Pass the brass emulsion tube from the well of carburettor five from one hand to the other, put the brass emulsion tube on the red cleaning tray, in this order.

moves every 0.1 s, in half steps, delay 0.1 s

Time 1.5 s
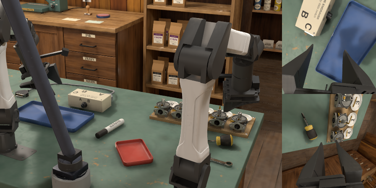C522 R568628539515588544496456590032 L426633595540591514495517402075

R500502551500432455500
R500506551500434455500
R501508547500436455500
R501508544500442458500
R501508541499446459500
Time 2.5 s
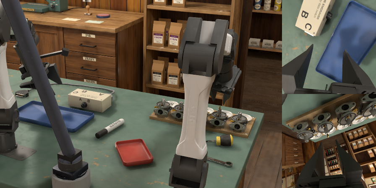C522 R567631558521576562410491542032 L426633595540591513495517402075

R499514513499482484500
R497512508499488490500
hold
hold
R501506501
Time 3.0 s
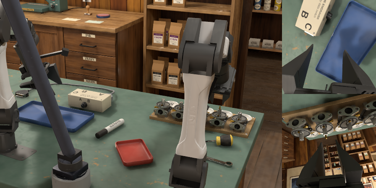C522 R567633560521574563405499532032 L426633595540591513495517402075

R507514507
R511520514501500499488
R515522518
R515516516
R510510510
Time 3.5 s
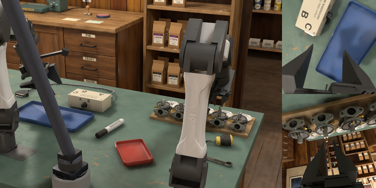C522 R569636562522574564405500533020 L426633595540591514495517402075

hold
R504500504
hold
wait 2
R503504500500500500496
R501508496499500501480
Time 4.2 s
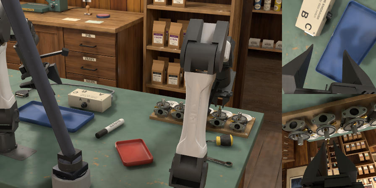C522 R569637563522574563406500533019 L426633595540591513495517402075

R501510496
hold
hold
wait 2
R500494497 L509496497504508501500
R499480496 L517494494510518504500
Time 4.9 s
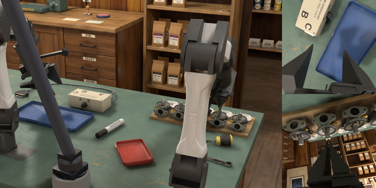C522 R569637562521574564406499533003 L426633594540591513495517402075

R501464493 L527488493517528506500
R501450493 L534480492523536509500
R497438494497500503500 L543474489527542510500
R497432494497502508500 L550472485532550510500
R482430493493504518500 L557472478537558512500
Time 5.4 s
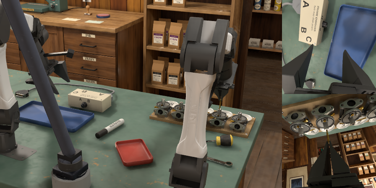C522 R570629562520576562406499533003 L434630592538591516468530410075

R468434490490506527500 L561474471541562513500
R451448487486508534500 L567472462544566513500
R438466485483510537500 L568470455545568512500
R427482483481508541500 L564474448547568510500
R419488484481508541500 L561478442548568509500
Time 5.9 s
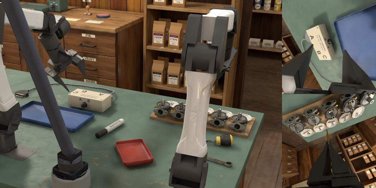C522 R559616560505584554410480539003 L449625582541588525426548452075

R424492485481508541500 L556482437548568509500
R427494488483508539500 L553486431548568509500
R429496488484508541500 L547488428548566506500
R427498488484508541500 L547490425549566505461
R424502488483508539500 L549490427551566503500
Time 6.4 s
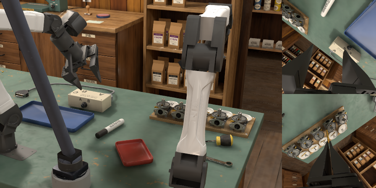C522 R542615556478588542424458549003 L462621567552579533415549518075

R421504488483508539500 L553488428552566502500
R419506487481510541500 L557488432552562499500
R418508485480510542500 L560490438550558496500
R415506485481508541500 L561492448547554496500
R415504485483508539500 L561492459542548495500
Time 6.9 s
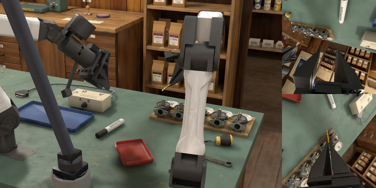C522 R523615553453582533444444561003 L475618551570565531439530574036

R419502487486508537500 L562496469538542493500
R427500485487506532500 L560504478534536495500
R439498487490504527500 L552506488530532496500
R453496490493504521500 L544506496525526495500
R472496494 L534504500520520494500
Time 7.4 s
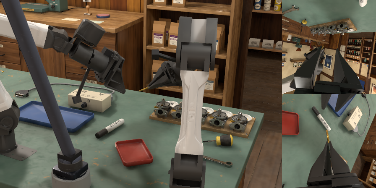C522 R507617550434571526463439570003 L489617545581553524467508594036

L525504503514516497500
R496498499500500503500 L516502502
L507502499503506500500
hold
R496496499
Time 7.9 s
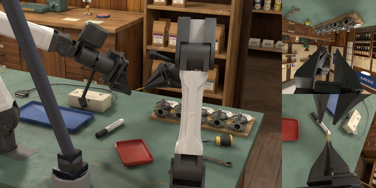C522 R505617550432568526466439572003 L493617546584549521475500597036

L504498501501500499500
L514500503503502497500
L525500509501502496484
L530500507501504496500
L530496507503504494500
L527490507503502494500
